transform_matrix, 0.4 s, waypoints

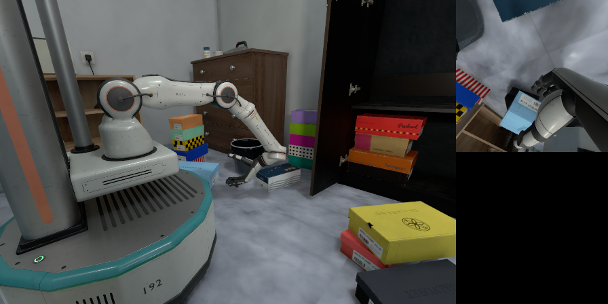R 586 143 170, -50 86 5, -2 4 -100, 128, tips 21 -8 176, 30 141 178, 6 141 178, -18 141 172, -38 136 151. Base. Camera -60 -726 614, 56 77 -31, 80 -60 -4
matrix: 0.865 -0.024 -0.500 0.586 0.501 0.044 0.864 0.143 0.001 -0.999 0.050 0.170; gripper: 0.128; thumb: 0.021 -0.008 0.176; index: 0.030 0.141 0.178; middle: 0.006 0.141 0.178; ring: -0.018 0.141 0.172; little: -0.038 0.136 0.151
base: 0.000 0.000 0.000

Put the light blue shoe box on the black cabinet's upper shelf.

matrix: 0.785 0.003 -0.620 0.544 0.620 0.005 0.785 0.133 0.006 -1.000 0.002 0.138; index: 0.030 0.140 0.178; little: -0.039 0.140 0.149
